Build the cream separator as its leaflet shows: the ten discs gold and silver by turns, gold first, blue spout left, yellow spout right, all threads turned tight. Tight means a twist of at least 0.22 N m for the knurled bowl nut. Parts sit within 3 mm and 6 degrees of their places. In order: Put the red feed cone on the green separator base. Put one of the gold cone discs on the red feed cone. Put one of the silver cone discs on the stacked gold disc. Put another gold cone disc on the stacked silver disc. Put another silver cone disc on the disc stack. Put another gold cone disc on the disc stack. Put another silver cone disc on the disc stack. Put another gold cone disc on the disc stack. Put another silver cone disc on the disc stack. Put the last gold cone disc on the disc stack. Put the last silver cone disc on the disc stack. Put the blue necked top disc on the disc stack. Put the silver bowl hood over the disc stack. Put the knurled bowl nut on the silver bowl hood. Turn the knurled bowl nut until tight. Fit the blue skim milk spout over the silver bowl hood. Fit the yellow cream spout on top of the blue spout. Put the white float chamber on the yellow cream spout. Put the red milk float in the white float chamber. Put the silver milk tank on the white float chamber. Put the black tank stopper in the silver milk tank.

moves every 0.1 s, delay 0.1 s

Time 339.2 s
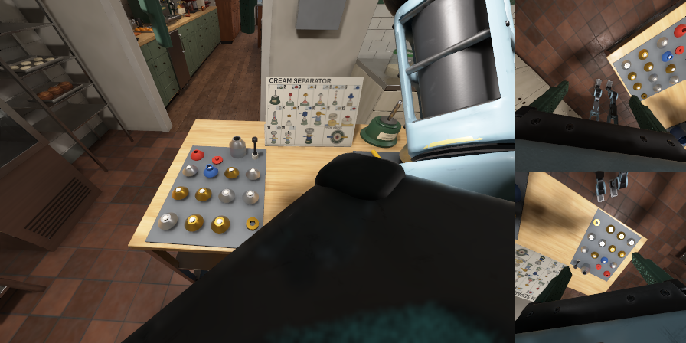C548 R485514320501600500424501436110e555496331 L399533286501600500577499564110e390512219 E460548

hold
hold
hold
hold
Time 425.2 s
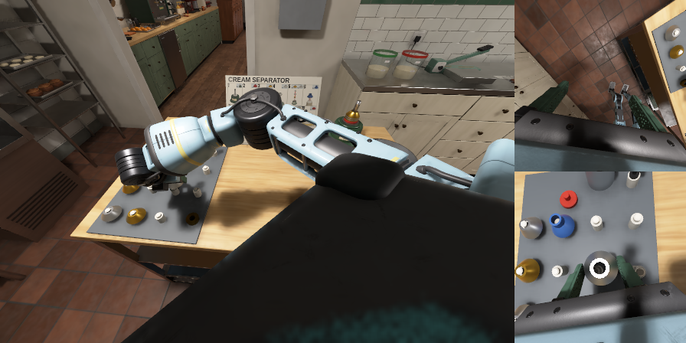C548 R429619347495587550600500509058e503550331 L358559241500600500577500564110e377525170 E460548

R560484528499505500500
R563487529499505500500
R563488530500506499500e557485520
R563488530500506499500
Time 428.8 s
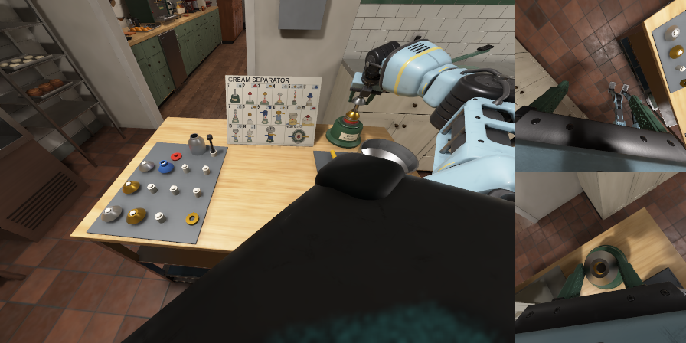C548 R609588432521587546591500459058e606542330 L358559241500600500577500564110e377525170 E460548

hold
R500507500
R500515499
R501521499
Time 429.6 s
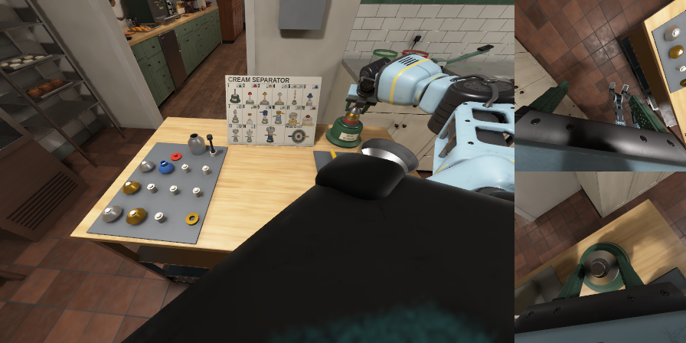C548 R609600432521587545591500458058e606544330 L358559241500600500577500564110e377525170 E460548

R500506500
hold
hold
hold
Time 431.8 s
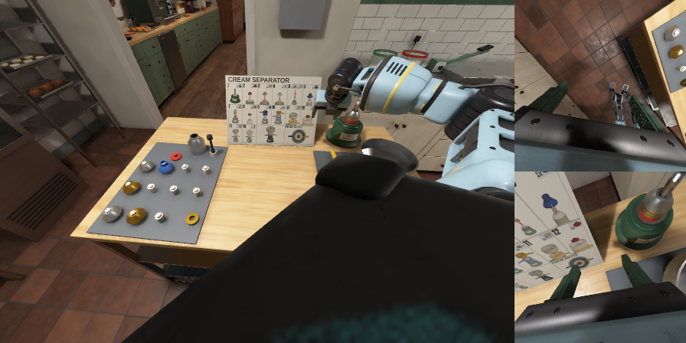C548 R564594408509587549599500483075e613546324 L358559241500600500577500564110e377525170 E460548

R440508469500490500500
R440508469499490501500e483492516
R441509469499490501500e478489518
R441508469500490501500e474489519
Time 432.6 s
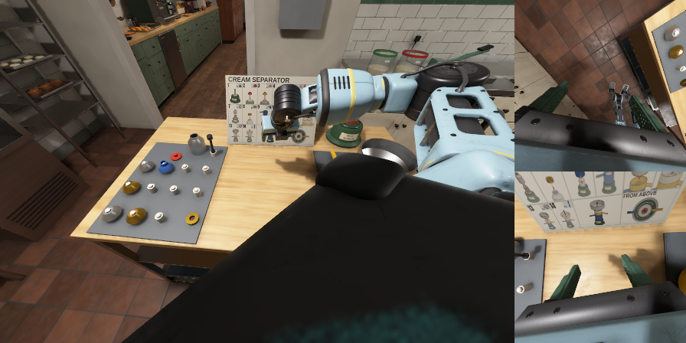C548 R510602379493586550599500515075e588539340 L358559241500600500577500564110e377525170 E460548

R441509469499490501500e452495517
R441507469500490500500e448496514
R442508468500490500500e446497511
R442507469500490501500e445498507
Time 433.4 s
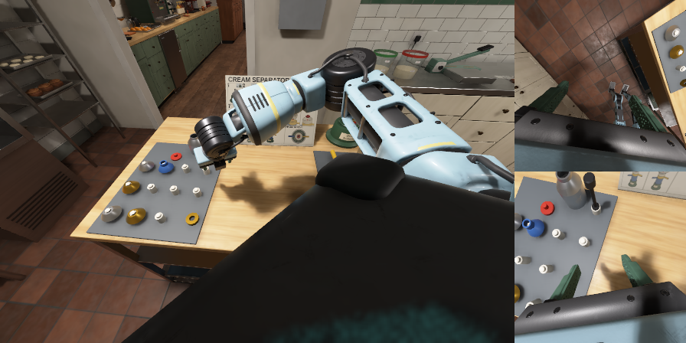C548 R459609352479587545590499543075e541538347 L358559241500600500577500564110e377525169 E460548

R441507469500490501500e446506487
R441508469500490500500e447508483
R442508468500490500500e449510480
R442508468500490501500e451511477
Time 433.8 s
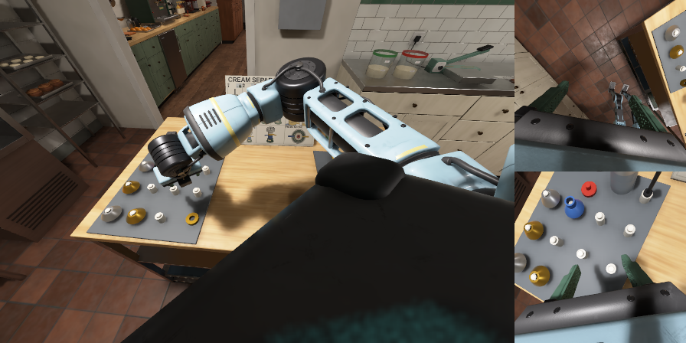C548 R436612340474587542584500554075e523540342 L358559241500600500577500564110e377525170 E460548

R442508469500490501500e453511473
R442508469500490501500
R447509472501491500500
R454511475501492500500
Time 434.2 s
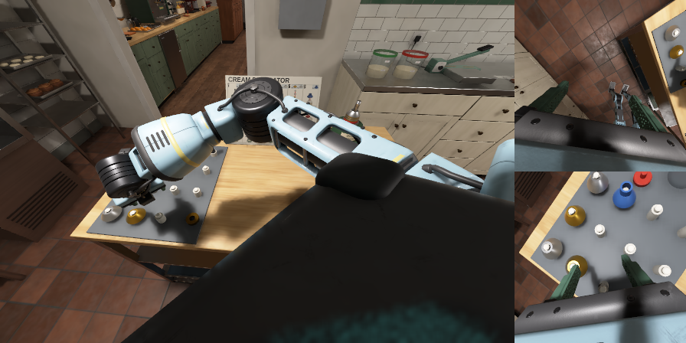C548 R411615326467587537575500566075e502545330 L358559241500600500577500564110e377525170 E460548

R467512483500494501500
R480512490500496501500
R492510497
R498506500
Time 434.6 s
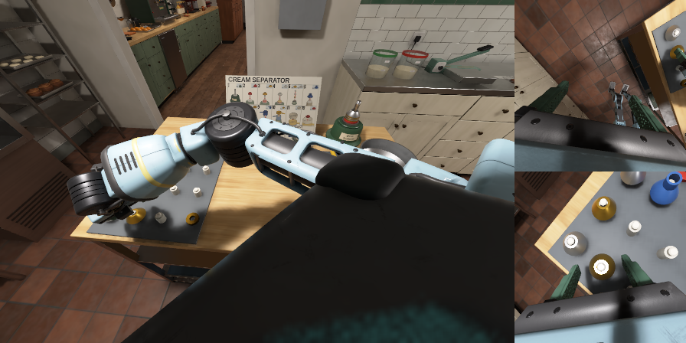C548 R398621318465587535570500571075e490552319 L358559241500600500577500564110e377525170 E460548

R500503501
hold
hold
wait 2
R500510501
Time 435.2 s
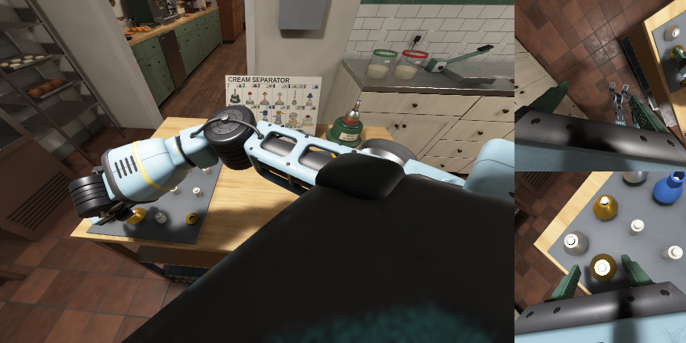C548 R398622319464587535570500571075e490553318 L358559241500600500577500564110e377525170 E460548

R500519500
R500522499
R500518500
R501512500
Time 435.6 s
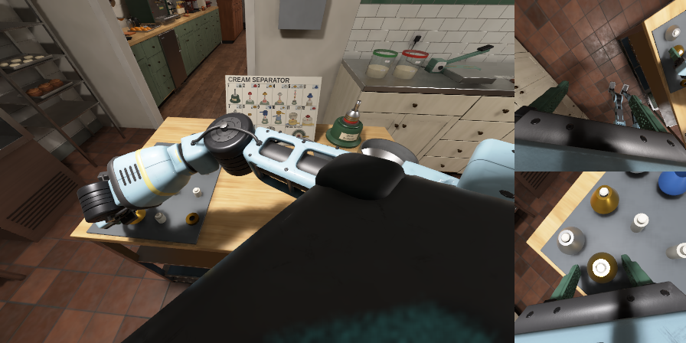C548 R398629319464587535570500571075e489558317 L358559241500600500577500564110e377525170 E460548

R501506500500500500480
R500502500
hold
hold
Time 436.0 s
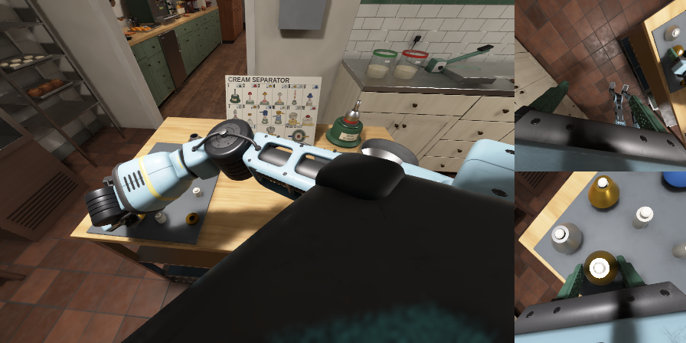C548 R398631319464587535570500571059e489559316 L358559241500600500577500564110e377525170 E460548

hold
R500500500500500500495
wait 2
R500488500
R501476501
R506472504500501500500
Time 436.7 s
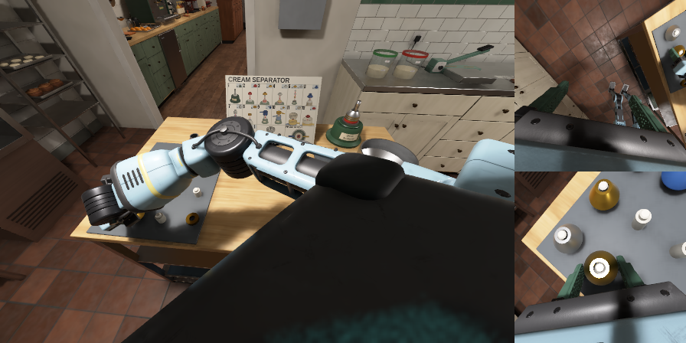C548 R398628319464587535570500571059e490558317 L358559241500600500577500564110e377525170 E460548

R515476508500503500500e512479516
R531478518500505500500
R547481526499508500500
R556484531499509500500
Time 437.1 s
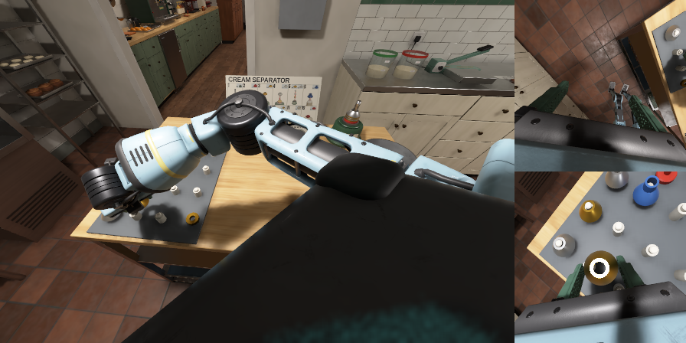C548 R408617324466586537574500568059e496549325 L358559241500600500577500564110e377525170 E460548

R558486532500510499500e546482532
R559487532500510499500e546483527
R559488532500510499500e550486524
R559488532499510499500e553489521
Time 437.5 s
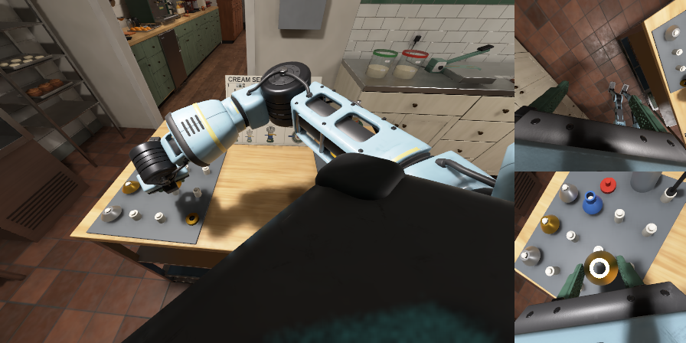C548 R433611338471586542583500556059e516541339 L358559241500600500577500564110e377525170 E460548

R560489533499510499500e554490517
R560489533500510499500e556491513
R559487532500510500500e556492508
R559487532500511500500e556493504
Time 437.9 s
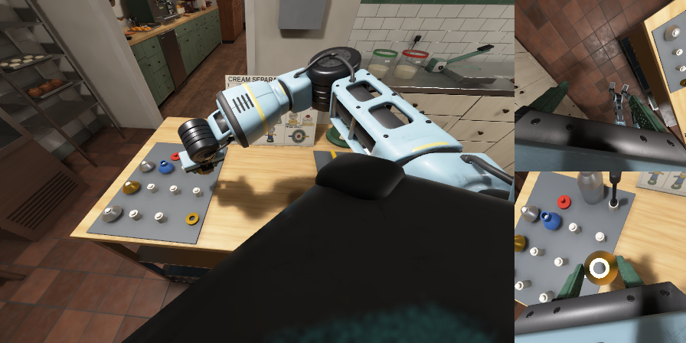C548 R459606352478587545590500544059e539537346 L358559241500600500577500564110e377525170 E460548

R560489532500510499500e556497500
R559488532500510499500e556498496
R558487532500510500500e556499492
R559489531500510500500e553504489
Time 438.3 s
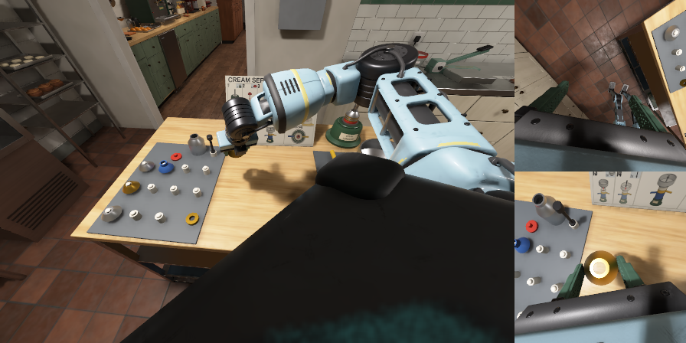C548 R487600368486587548596500528059e571535346 L357559241500600500577500564110e377525170 E460548

R559487531500510499500e550505486
R558487531500510499500e548505483
R558487532500510500500
R559489531500510500500
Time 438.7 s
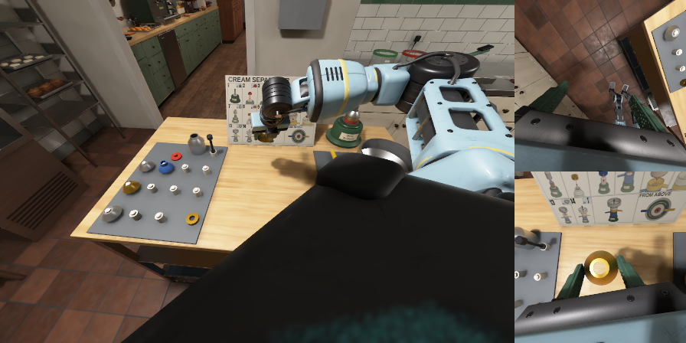C548 R510595379492587549599500515059e587537340 L358559241500600500577500564110e377525170 E460548

R559488531501510499500
R558487531501510499500
R558487532500510500500
R559488531500510500500
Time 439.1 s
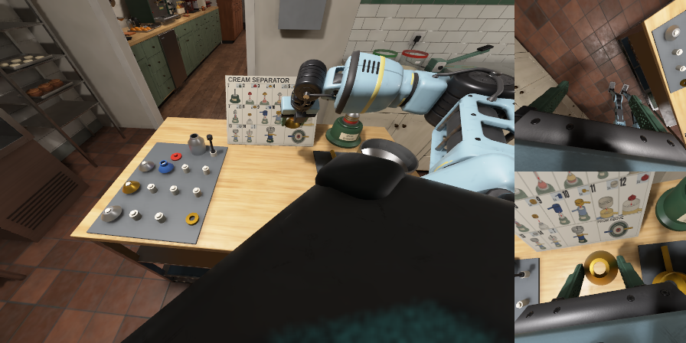C548 R535589393500587550600500500059e603541332 L358559241500600500577500564110e377525170 E460548

R559488531500510499500
R559487531500510499500
R558487531501510499500
R559488531501510499500
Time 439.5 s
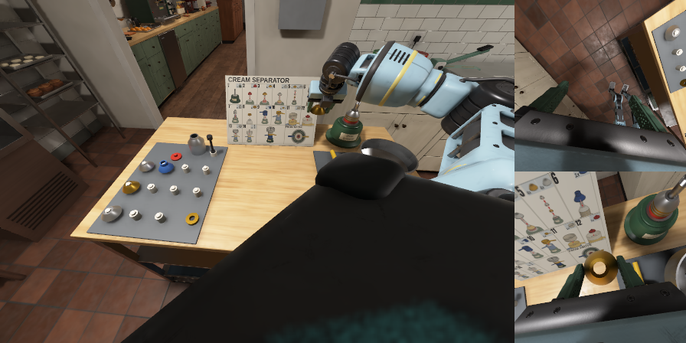C548 R561584407507587549599500486059e611544325 L358559241500600500577500564110e377525170 E460548

R559488531500510500500
R558487531500510500500
R557488530501510499500
R556492529501510499500
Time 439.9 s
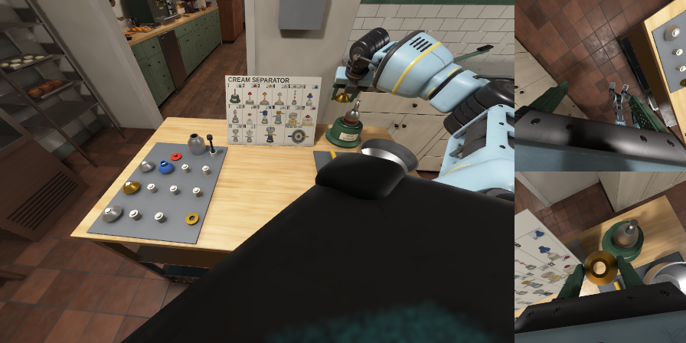C548 R586579420514587547596500471059e612544325 L358559241500600500577500564110e377525170 E460548

R553497528501509499500
R541507522501507499500
R527516515501505499500e491496508
R513522508e496499504
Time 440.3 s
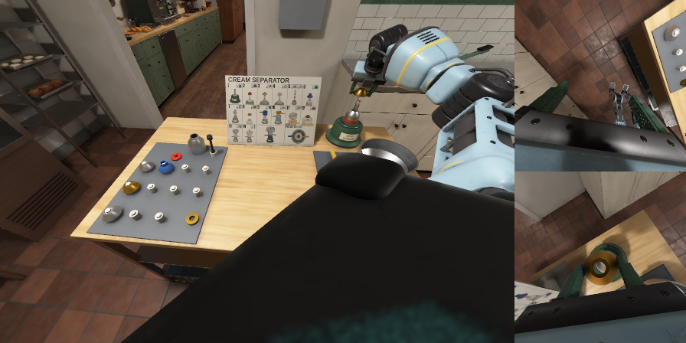C548 R607580430520587545592500460059e607542329 L358559241500600500577500564110e377525170 E460548

R503523503e500502501
R500518501e501503501
R499508500
R499503500
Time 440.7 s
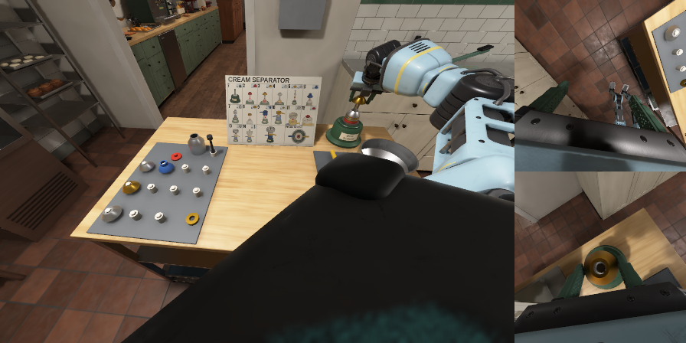C548 R609588432521587545591500459059e606542330 L358559241500600500577500564110e377525170 E460548

hold
hold
R500500500
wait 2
R500506499
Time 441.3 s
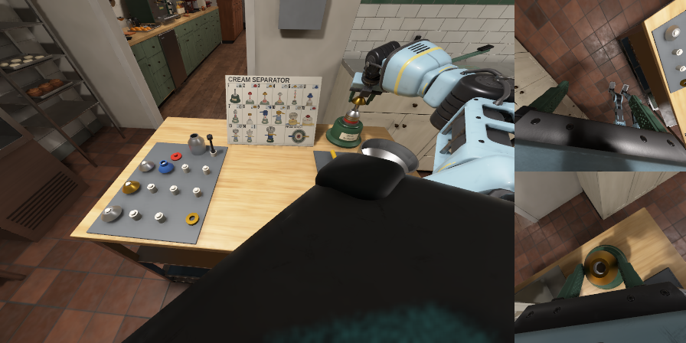C548 R609588432521587546591500459059e606543330 L358559241500600500577500564110e377525170 E460548

R500514499
R501520499
R500522500
R500520500
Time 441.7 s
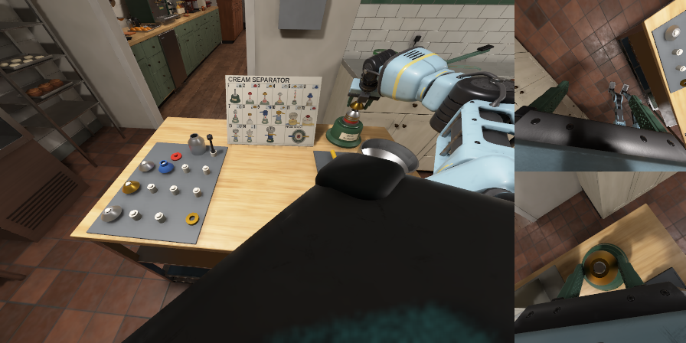C548 R609595431521587545591500459059e606544329 L358559241500600500577500564110e377525170 E460548

R500515500
R500510500
R500505500
R500502500
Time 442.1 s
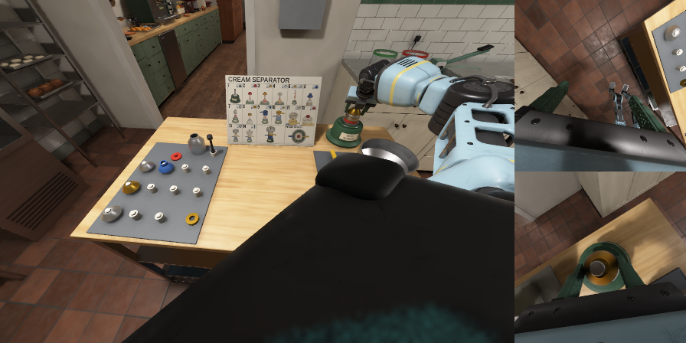C548 R609601431521587545591500459059e606545330 L358559241500600500577500564110e377525170 E460548

hold
hold
R500500500500500500513
hold
hold
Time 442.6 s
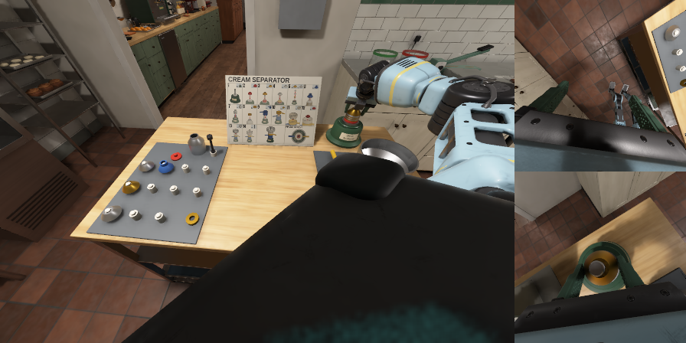C548 R609601431521587545591500459066e606545330 L358559241500600500577500564110e377525170 E460548

hold
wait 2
R500486500
R500470500
R498457499
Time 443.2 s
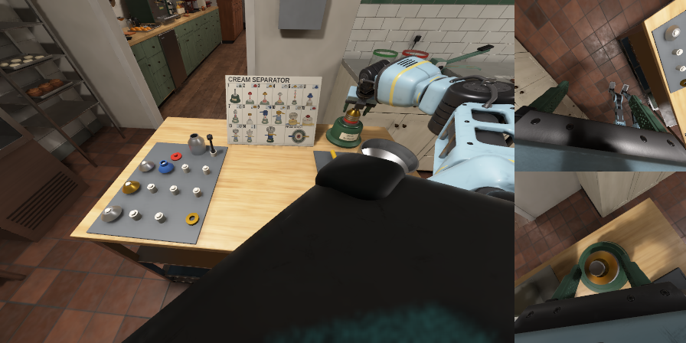C548 R609599431521587545591500459072e606545330 L358559241500600500577500564110e377525169 E460548

R495451499
R489449498
R482452497
R472460494
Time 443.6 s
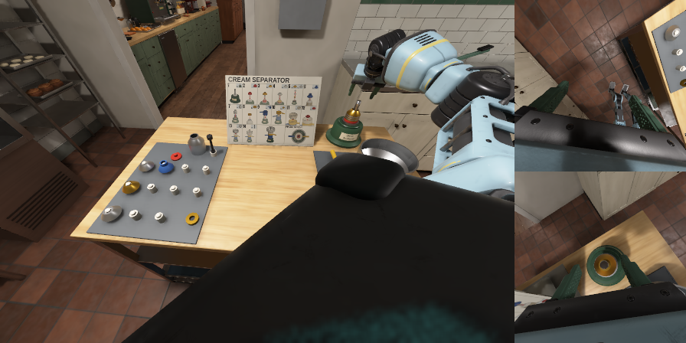C548 R607578431520587546591500459072e606541330 L358559241500600500577500564110e377525170 E460548

R462470492e494489504
R455484490e495492504
R451497488e495496504
R449507487e494499505
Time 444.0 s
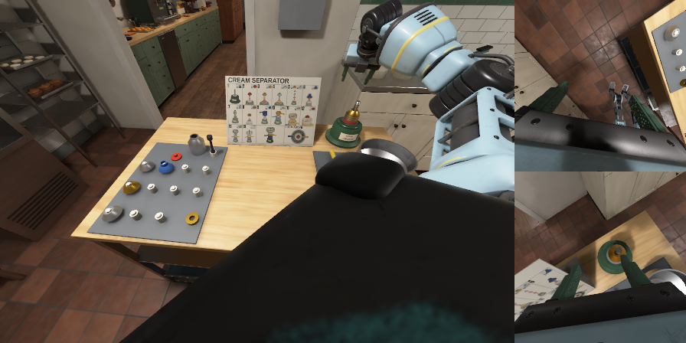C548 R591566428521586546591500459072e603538331 L357559242500600500577500564110e377525170 E460548

R448508488e492497507
R449510488e489496508
R449510487500500501500e486495509
R449509487e484493510
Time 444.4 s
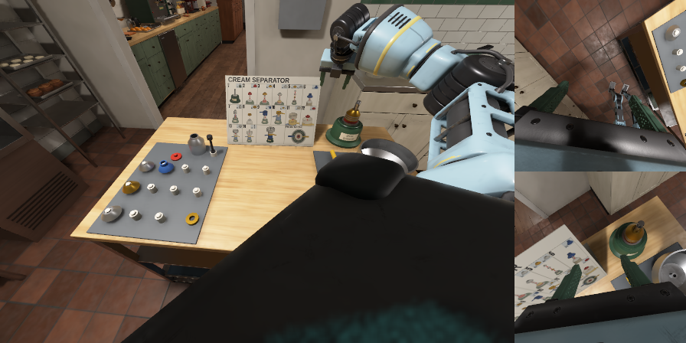C548 R569568422521586546591499459072e600536333 L358559241500600500577500564110e377525170 E460548

R449509487
R449510488
R449510488
R450511488
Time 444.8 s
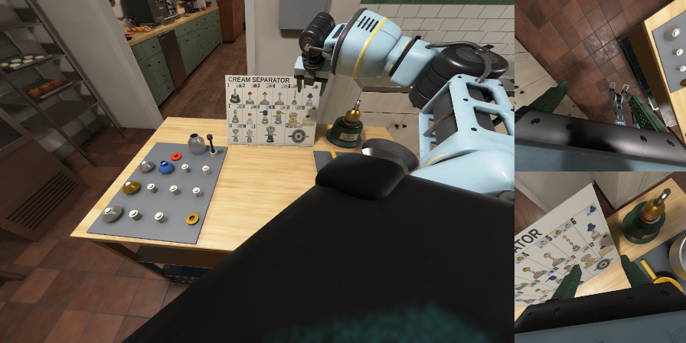C548 R547572416521586546591500459072e592533338 L358559241500600500577500564110e377525170 E460548

R454512488
R463512490e477496508
R474512493e484498505
R486509497e490498503
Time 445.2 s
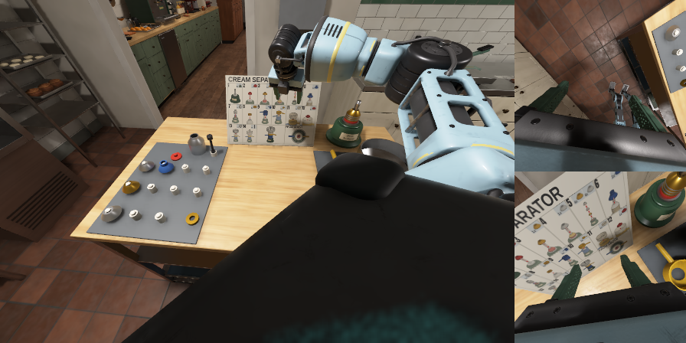C548 R528578411521587545591500458072e581532342 L358559241500600500577500564110e377525170 E460548

R495507499e497501501
hold
hold
hold
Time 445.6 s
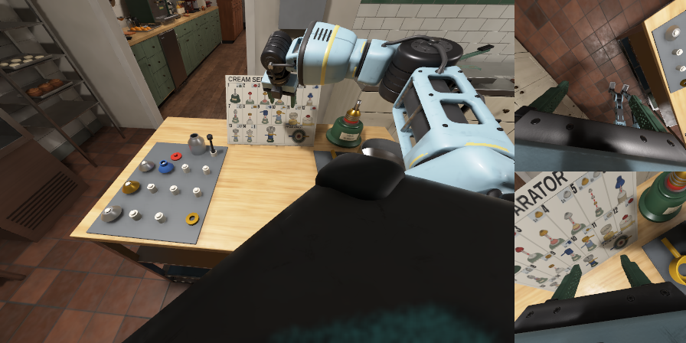C548 R524580410521587545591500458072e578532343 L358559241500600500577500564110e377525169 E460548

hold
B501501500
B506505503
B514513509
B522521514
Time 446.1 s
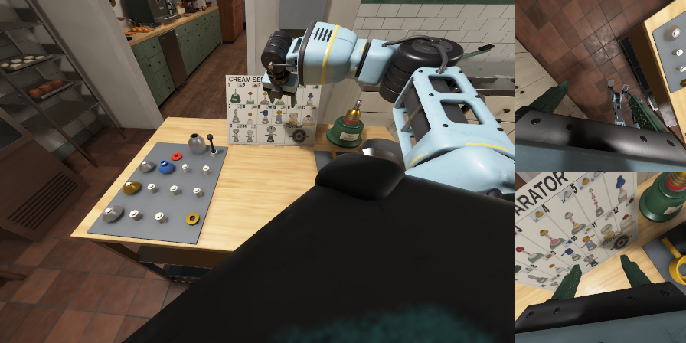C548 R524580410521587545591500459072e577532343 L358558241500600500577500564110e376525170 E460548

B528527517
B529528517
B526525516
B519517512
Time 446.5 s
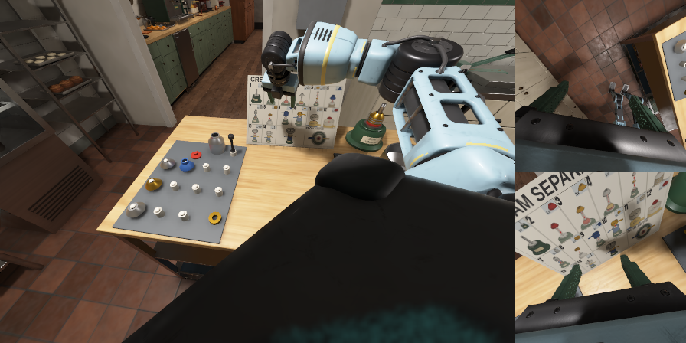C548 R524580410521587545591500459072e579532343 L358559241500600500577500564110e378525169 E460548

B510508506
hold
hold
hold
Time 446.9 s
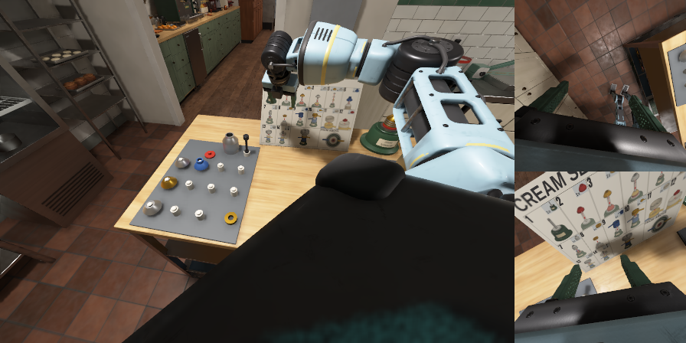C548 R525580410521587545591500458072e579532343 L358559241500600500577500564110e378525169 E460548

hold
hold
hold
hold
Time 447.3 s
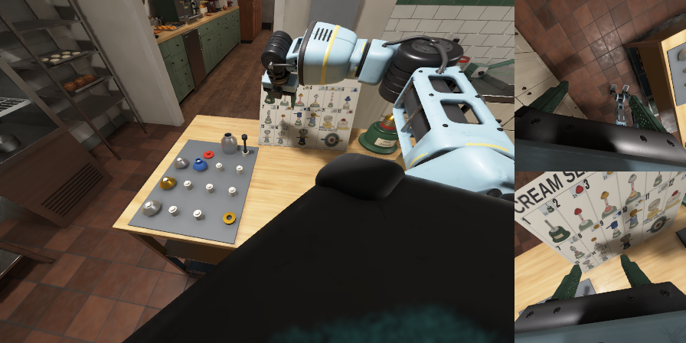C548 R524580410521587545591500459072e578532343 L358559241500600500577500564110e377525169 E460548

R487505496501496500503
R472510493502491499500
R460513490503488499500
R453515488503485499500
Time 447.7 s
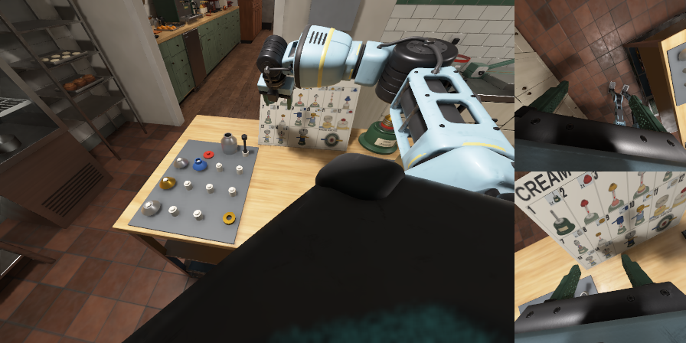C548 R519582408518586548593500464075e576532344 L358558241500600500577500564110e377525169 E460548

R451517487503484499500
R451517487503484500500e474501505
R450517487504485500500
R450516486504485500500
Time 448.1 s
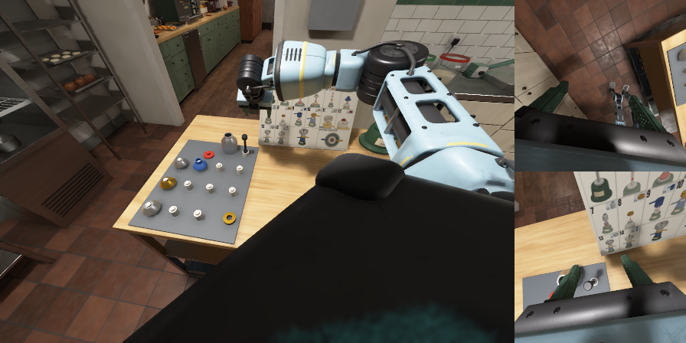C548 R495590402506583556599500489075e563533347 L358558241500600500577500564110e377525169 E460548

R450516486503484500500
R451517486503484500500
R451517486504485501500
R450517486504485501500e469508499
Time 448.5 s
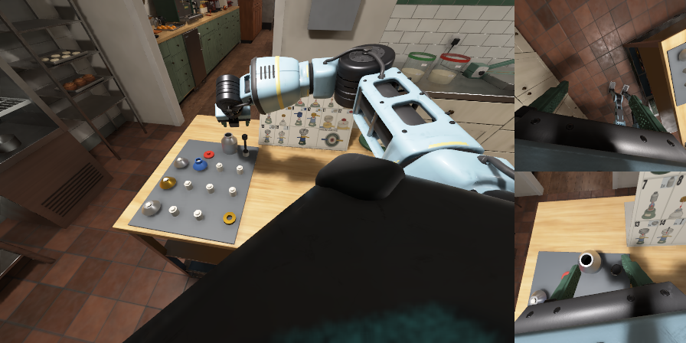C548 R474597396493580560599499512075e550537348 L358558241500600500577500564110e377525169 E460548

R450516486503484501500e469506497
R451516486503484501500e470509496
R451517485503484502500e470511495
R451518485503484502500
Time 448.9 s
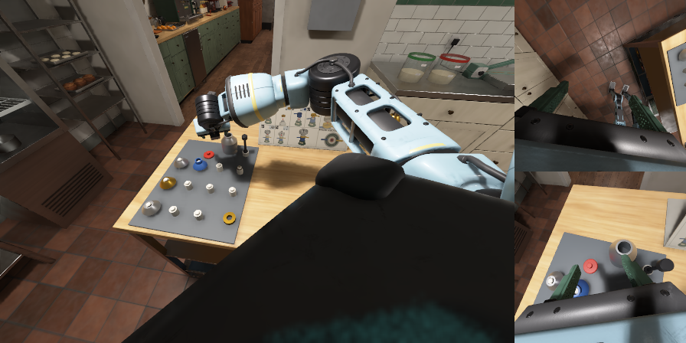C548 R454604391480577561595500532075e539540347 L358559241500600500577500564110e377525170 E460548

R451516486504485502500
R450517485503485502500
R453518485503485502500
R457519487503486502500
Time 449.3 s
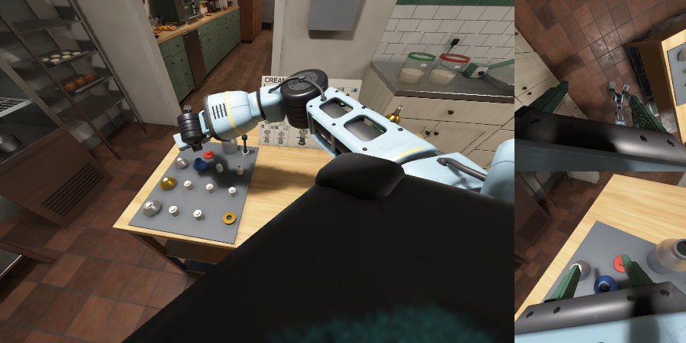C548 R433612385464574558585500553075e525547343 L358559241500600500577500564110e377525170 E460548

R469519490502490502500
R481517494501494501500e485510492
R491512498501497501500
R497506500
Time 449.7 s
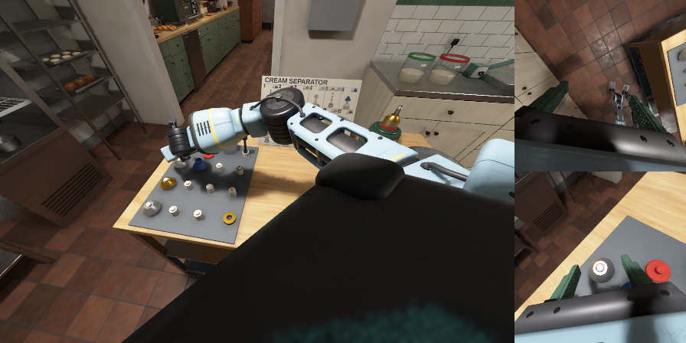C548 R418620380454571553575500566075e515554338 L358559241500600500577500564110e377525169 E460548

hold
hold
hold
hold
hold
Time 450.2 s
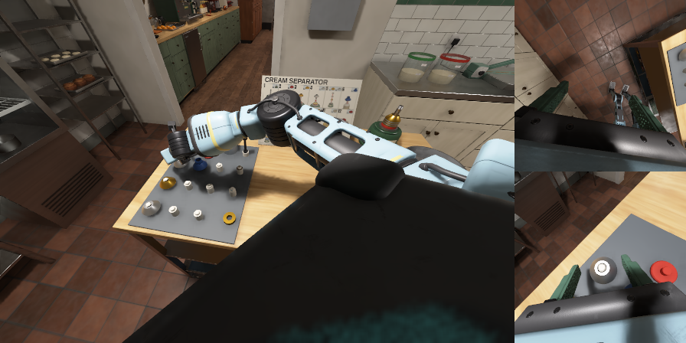C548 R418621380453570553575500566075e515554338 L358558241500600500577500564110e377525169 E460548

R498509502
R497518503
R498522501
R499518501
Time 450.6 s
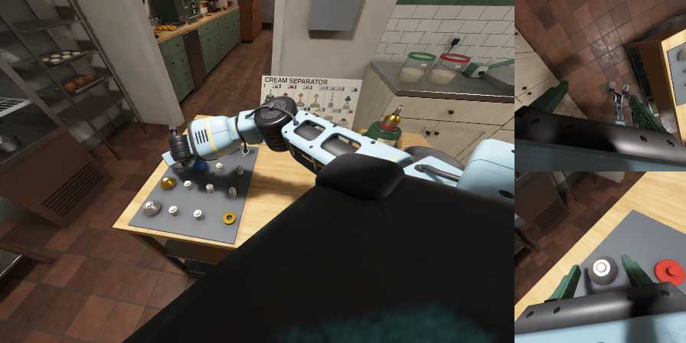C548 R417626380453571553575500566075e513557337 L358559241500600500577500564110e377525169 E460548

R500512500
R500506500500500500480
hold
hold
